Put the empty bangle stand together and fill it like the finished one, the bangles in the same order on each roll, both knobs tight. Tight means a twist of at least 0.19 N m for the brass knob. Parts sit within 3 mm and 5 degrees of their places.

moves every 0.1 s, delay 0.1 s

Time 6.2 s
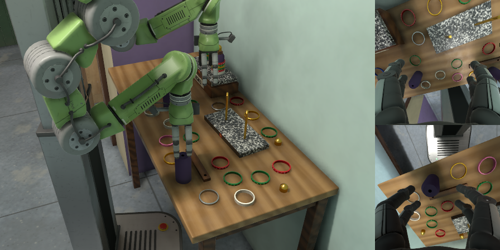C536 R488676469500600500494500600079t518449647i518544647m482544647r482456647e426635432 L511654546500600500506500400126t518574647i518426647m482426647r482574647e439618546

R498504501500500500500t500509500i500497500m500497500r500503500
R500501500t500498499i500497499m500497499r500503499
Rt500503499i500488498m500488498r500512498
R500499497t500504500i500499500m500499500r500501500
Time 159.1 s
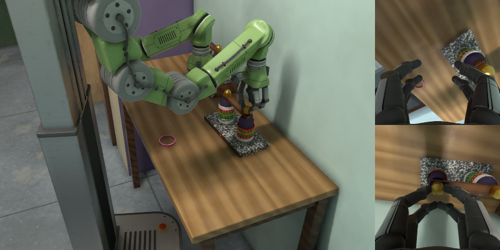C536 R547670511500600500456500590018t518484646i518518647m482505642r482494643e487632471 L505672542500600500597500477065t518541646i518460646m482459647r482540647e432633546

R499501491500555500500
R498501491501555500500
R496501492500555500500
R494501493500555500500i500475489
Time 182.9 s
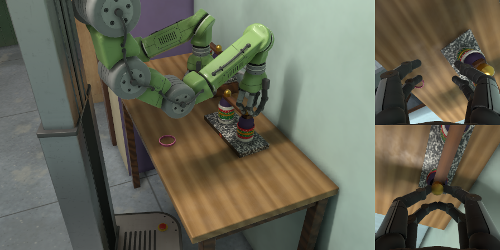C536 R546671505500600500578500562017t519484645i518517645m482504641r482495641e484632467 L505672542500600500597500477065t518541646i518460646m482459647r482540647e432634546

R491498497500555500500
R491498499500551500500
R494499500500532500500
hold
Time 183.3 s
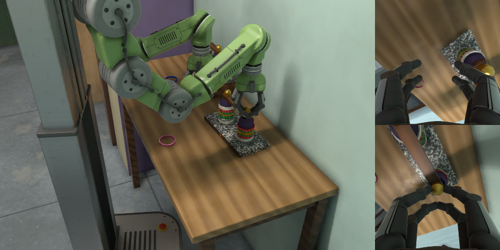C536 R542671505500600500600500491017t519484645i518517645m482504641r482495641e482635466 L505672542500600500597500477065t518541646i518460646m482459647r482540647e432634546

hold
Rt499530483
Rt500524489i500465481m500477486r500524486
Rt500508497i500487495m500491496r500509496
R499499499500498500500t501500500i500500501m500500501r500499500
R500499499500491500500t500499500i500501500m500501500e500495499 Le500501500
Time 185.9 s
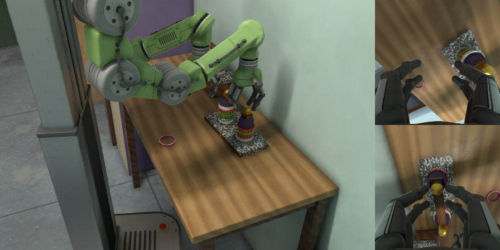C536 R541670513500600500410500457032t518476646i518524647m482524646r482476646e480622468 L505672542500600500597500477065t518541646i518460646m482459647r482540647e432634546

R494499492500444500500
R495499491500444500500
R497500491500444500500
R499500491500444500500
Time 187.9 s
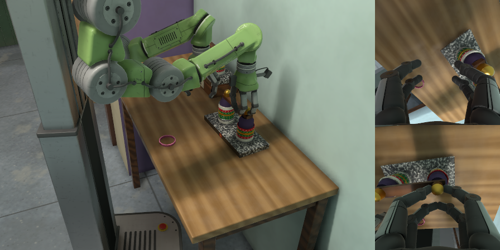C536 R539671508500600500532500405017t518484645i518517646m482505640r482495640e476617464 L505672542500600500597500477065t518541646i518460646m482459647r482540647e432634546

R499498502500516500500
R499498503500517500500
R499498503500516500500
R499498502500516500500
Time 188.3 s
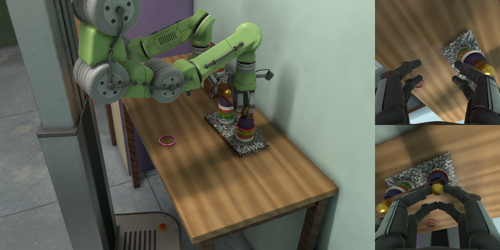C536 R538671509500600500508500400017t519484645i518517646m482505641r482495641e476619465 L505672542500600500597500477065t518541646i518460646m482459647r482540647e432634546

R499498503500518499500
R500498504500530499500
R501498506501542499500
R502498507501547499500
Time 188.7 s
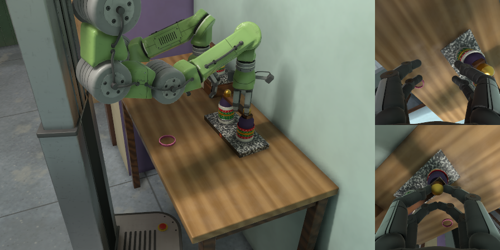C536 R539671511500600500469500405017t519484645i518517646m482505641r482495641e477620465 L505672542500600500597500477065t518541646i518460646m482459647r482540647e432634546

R504498506500548500500
R505498505500549500500
R505498504500549499500
R506498502500548499500
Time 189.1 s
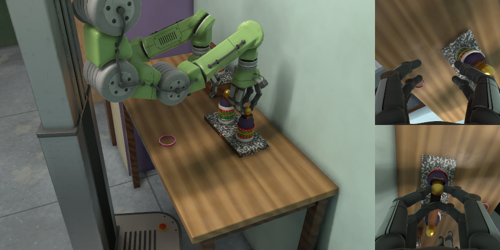C536 R541671513500600500413500450017t519484645i518517646m482505641r482495641e480623468 L505672542500600500597500477065t518541646i518460646m482459647r482540647e432634546

R507498501500549500500
R506498500500549500500
R506498499500545499500
R503498499500528499500
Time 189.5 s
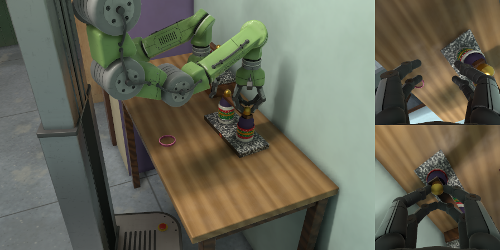C536 R544671514500600500402500522017t519484645i518517646m482505641r482495641e483625469 L505672542500600500597500477065t518541646i518460646m482459647r482540647e432634546

hold
hold
hold
R502498498500523500500
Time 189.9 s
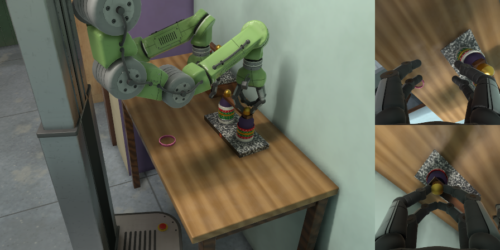C536 R545671513500600500407500537017t519484645i518517646m482505641r482495641e483626470 L505672542500600500597500477065t518541646i518460646m482459647r482540647e432634546

R505498495500547500500
R505498494500556500500i501455470m500471480
R503498493500557500500i501455470
R502498492500556500500i501455470
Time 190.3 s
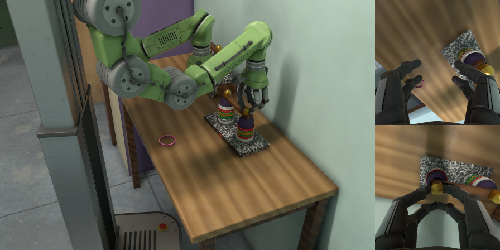C536 R547671511500600500450500587017t519483645i518516646m482505641r482495641e485627470 L505672542500600500597500477065t518541646i518460646m482459647r482540647e432634546

R500498491500556500500t499532482i502456470
R498498491500556500500i502456470
R496498492500556501500i502455470
R495498493500556501500i502455470
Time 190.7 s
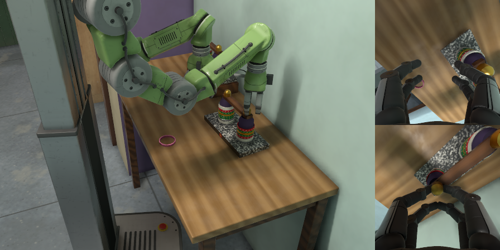C536 R547671508500600500533500595017t518483645i518516646m482505641r482495641e485631468 L505672542500600500597500477065t518541646i518460646m482459647r482540647e432634546

R494498493500556500500i502455470
R492498495500555500500i502456470
R492498496500553500500i502455470
R493498498500541500500i502455470
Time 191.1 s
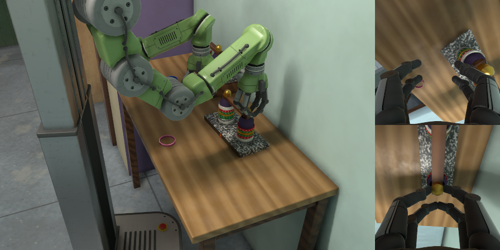C536 R545671505500600500592500539017t517483645i518517646m482505641r482495641e483634467 L505672542500600500597500477065t518541646i518460646m482459647r482540647e432634546

R495498499500527500500i501455470
R497498499500514500500i501455470
Ri501455470
hold
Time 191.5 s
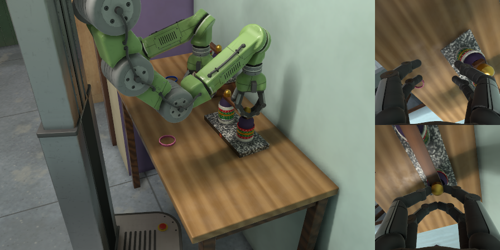C536 R543671505500600500600500505017t516483645i518517646m482505641r482495641e482635466 L505672542500600500597500477065t518541646i518460646m482459647r482540647e432634546

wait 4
R499497498
hold
hold
hold
Rt501517493i500474488m500484491r500516491
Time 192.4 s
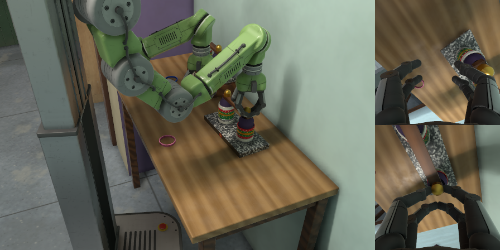C536 R543671505500600499600500506017t516483645i518517646m482505641r482495641e482635466 L505672542500600500597500477065t518541646i518460646m482459647r482540647e432634546

R499496499t500499500i500499500m500499500r500501500
R499495499i500501500m500501500r500499500
R498493497t500499500i500501500m500501500r500499500
R496488492501499501500t500499499i500501499m500501499r500499499
R494484486501497501500t500498500i500501500m500502500r500498500
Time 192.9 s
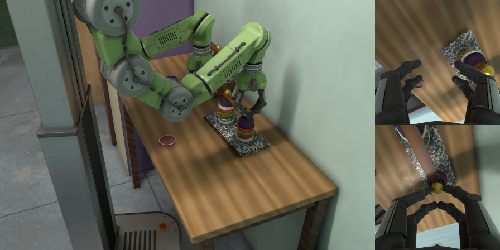C536 R543669504500600500600500505022t516481646i518520647m482507642r482493642e482634466 L505672542500600500597500477065t518541646i518460646m482459647r482540647e432634546

R491492474500495500500t501491501i500509500m500513503r500487503
R488505463499494500500t502486501i500514500m500522504r500478504
R486512459500494500500t502482501i500518500m500527504r500474504
R487513461500494500500t501486500i500515499m500522502r500478502
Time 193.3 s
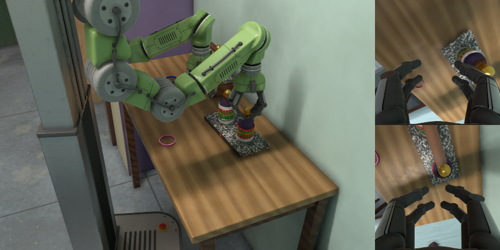C536 R540666494500600500599500512037t517473646i518526647m482518644r482482644e476632460 L505672542500600500597500477065t518541646i518460646m482459647r482540647e432634546

R489511469499495500500i500510500m500514501r500486501
R492508478499497500500
R495504489500498500500
R498501496m500502500r500498500
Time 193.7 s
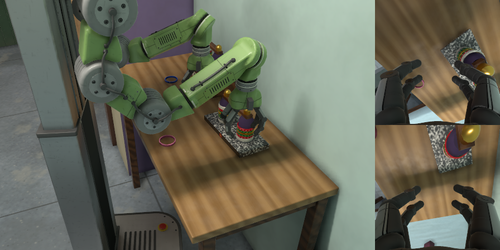C536 R535671480500600500598500519065t518459647i518541647m482539646r482461646e468635453 L505672542500600500597500477065t518541646i518460646m482459647r482540647e432634546

hold
hold
hold
hold
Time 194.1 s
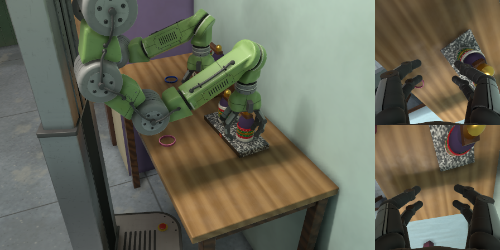C536 R535672479500600500598500520066t518459646i518541647m482541646r482459646e468636453 L505672542500600500597500477065t518541646i518460646m482459647r482540647e432634546

R499500501
R499501501
Re496483499
Re496482498
Re496482499
Re496482499
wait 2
R491499494 L490499498
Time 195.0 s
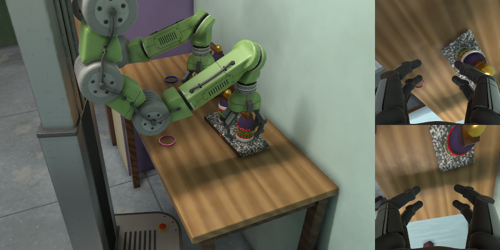C536 R535672479500600500598500520066t518459646i518541647m482541646r482459646e468636453 L505672542500600500597500477065t518541646i518460646m482459647r482540647e432634546

R481499487 L481500497
R473499482 L473500496
R470499481 L470499495
R474500483 L474499496
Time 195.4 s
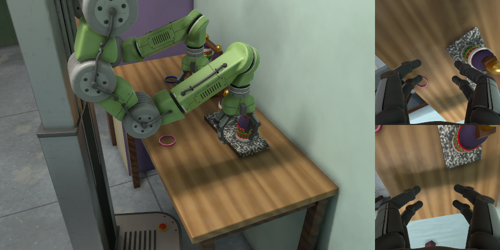C536 R528672474500600501598500520066t518459646i518541647m482541646r482459646e460636450 L498672541500600500597500477065t518541646i518460646m482459647r482540647e425633547

R482501487 L481500497
R491501494499500501500 L491501498
L498501500
R501500500
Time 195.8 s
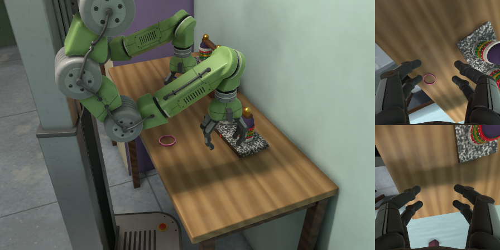C536 R520672469500600500598500520066t518459646i518541647m482541646r482459646e452636447 L490672539500600500597500477065t518541646i518460646m482459647r482540647e417632549

hold
hold
hold
hold
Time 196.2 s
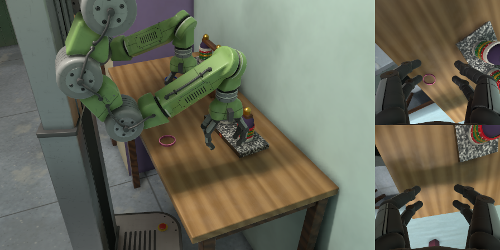C536 R520672469500600500598500520066t518459646i518541647m482541646r482459646e452636447 L490672540500600500597500477065t518541646i518460646m482459647r482540647e417632549

hold
hold
hold
hold
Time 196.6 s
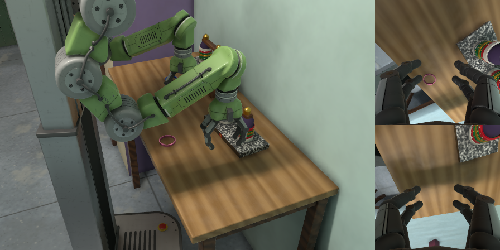C536 R520672469500600500598500520066t518459646i518541647m482541646r482459646e452636447 L490672540500600500597500477065t518541646i518460646m482459647r482540647e417632549

hold
hold
hold
hold
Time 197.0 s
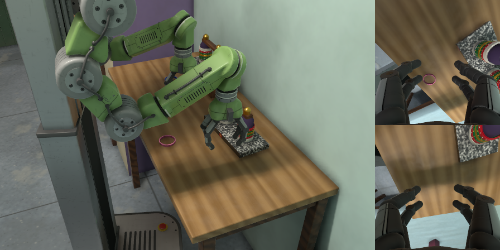C536 R520672469500600500598500520066t518459646i518541647m482541646r482459646e452636447 L490672540500600500597500477065t518541646i518460646m482459647r482540647e417632549

done
